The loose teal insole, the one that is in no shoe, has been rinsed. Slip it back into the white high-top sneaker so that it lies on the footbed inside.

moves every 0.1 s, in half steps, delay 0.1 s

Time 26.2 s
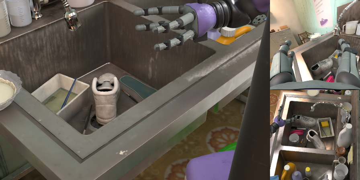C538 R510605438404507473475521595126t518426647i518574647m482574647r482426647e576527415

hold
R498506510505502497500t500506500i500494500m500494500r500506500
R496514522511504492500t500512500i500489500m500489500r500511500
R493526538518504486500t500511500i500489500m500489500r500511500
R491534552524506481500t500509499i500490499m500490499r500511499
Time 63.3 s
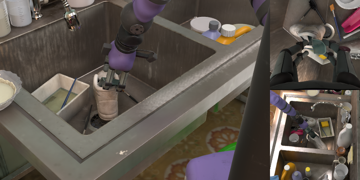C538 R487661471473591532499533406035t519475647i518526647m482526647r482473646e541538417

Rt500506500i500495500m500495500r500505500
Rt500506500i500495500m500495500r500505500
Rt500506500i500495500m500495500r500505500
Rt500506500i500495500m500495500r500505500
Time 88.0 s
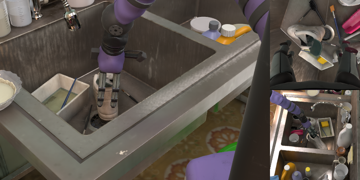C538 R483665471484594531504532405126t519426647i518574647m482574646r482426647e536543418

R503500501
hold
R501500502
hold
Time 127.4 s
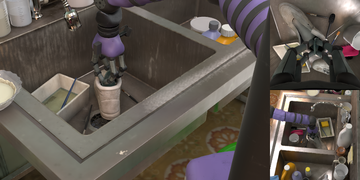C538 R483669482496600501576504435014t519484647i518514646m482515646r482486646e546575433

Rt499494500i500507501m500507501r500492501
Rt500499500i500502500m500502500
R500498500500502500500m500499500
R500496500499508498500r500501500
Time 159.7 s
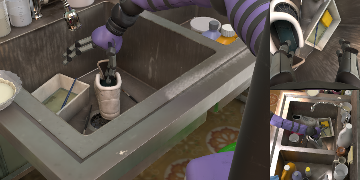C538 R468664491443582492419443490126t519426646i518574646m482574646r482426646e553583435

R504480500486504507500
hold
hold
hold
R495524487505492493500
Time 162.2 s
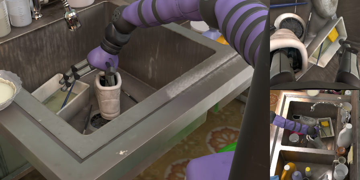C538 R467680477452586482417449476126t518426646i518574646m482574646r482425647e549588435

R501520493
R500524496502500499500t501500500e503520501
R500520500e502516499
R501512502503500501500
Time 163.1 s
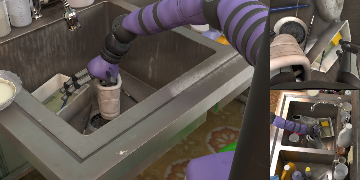C538 R467685475453587484417450475126t519426647i518574646m482574646r482426647e549590435

R500500500
R500484504498500501500
R499464512496504502500
R502444529494510506500
R503432544493514508500
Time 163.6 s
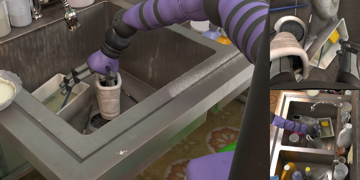C538 R467678479451586484417448480126t518426647i518574646m482574646r482425647e550588435

R505434547494516510500r500501500
R506440542494516510500
R507450539494514510500
R506462533493512508500
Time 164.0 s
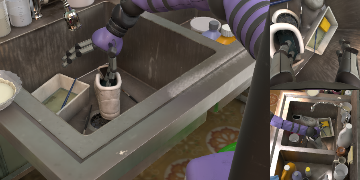C538 R468664488443581487419442492126t518426647i518574646m482574646r482427647e552585435

R505480518494508506500
hold
hold
hold
hold
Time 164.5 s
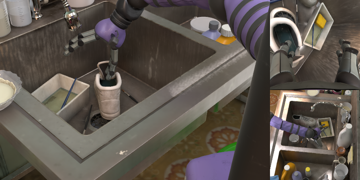C538 R469662491440579486420440497126t518426647i518574646m482574646r482426647e553586436

hold
R501488488504494498500
R503478476507488496500
R509468470508486498500
R514460470510486502500
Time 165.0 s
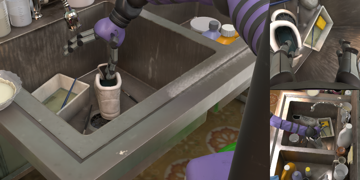C538 R469659487443581486420441490126t518426647i518574646m482574646r482426647e556579436

R527448474511488503500
R543438482509488504500
R559432492505492509500
R572432498500494513500
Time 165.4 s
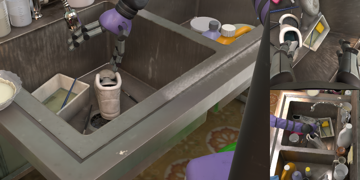C538 R476646483441580487423440478126t518426647i518574646m482574646r482426647e570566435

R583436504498496517500
R583446504497498520500e599498486
R553468502499500514500
R516490501
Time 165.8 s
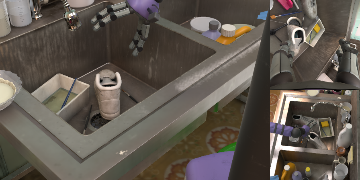C538 R494633483432572485432430478126t518426647i518574646m482574646r482426647e589564432

hold
hold
hold
hold
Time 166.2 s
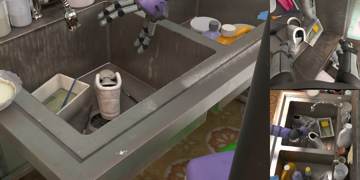C538 R494633483431571485433430478126t518426647i518574646m482574646r482426647e589564432

hold
hold
hold
hold
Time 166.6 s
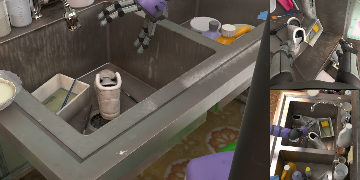C538 R494633483431571485433430478126t518426647i518574646m482574646r482426647e589564432

hold
hold
hold
hold
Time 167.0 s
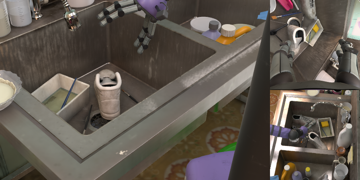C538 R494633483431571485433430478126t518426647i518574646m482574646r482426647e589564432

done
